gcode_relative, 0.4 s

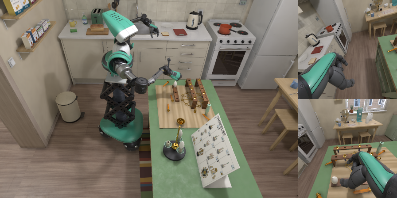R 531 -76 215, 17 61 -78, 96 -29 -2, 35, tips 15 12 124, 15 81 125, 6 44 74, -10 40 66, -22 39 60. L 329 402 378, 13 -23 -96, -86 -50 0, 32, tips 15 -14 124, 15 -80 125, 7 -44 74, -10 -40 66, -21 -39 59. Base. Camera 243 -1546 1278, 2 73 -68, 100 1 4

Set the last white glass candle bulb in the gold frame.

T1 G91 G1 X5.6 Y44.5 Z-66.9 A1.6 B-0.6 C0.8 S35.4
T2 G91 G1 X0.3 Y0.2 Z0.0 A0.0 B0.0 C0.0 S32.4
